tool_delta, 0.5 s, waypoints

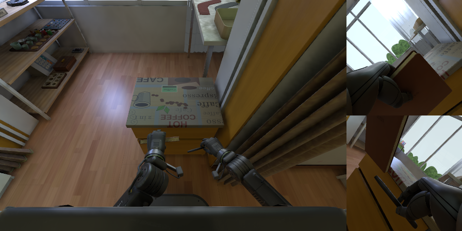R 149 630 263, -18 92 34, -44 -38 81, 5, tips 13 29 104, 20 49 107, 5 46 106, -9 36 47, -19 35 43. L -45 506 243, 0 88 48, 0 48 -88, 10, tips 12 -26 104, 20 -49 105, 3 -48 105, -10 -48 102, -22 -46 91. Base. Head 0 54. Camera 1193, 0 81 58, 100 0 0

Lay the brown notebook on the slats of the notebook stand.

R500505488500500500495t501513495i500494498m500493496r500500500l500500500 L500494488500500500490t501468484i497518492m501507497r500503499l501502499 B500500500 E499500
